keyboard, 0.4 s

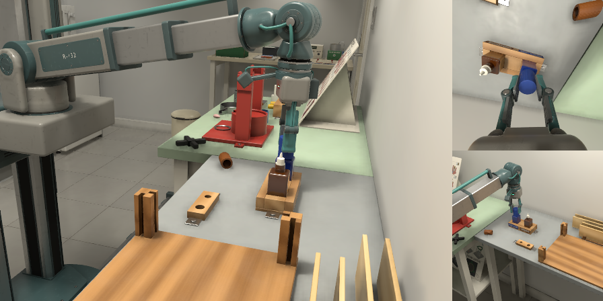R 132 242 769, 0 100 0, -4 0 100, 30. Camera 345, 1 33 95, 100 -4 0

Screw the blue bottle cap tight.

> e8 z12
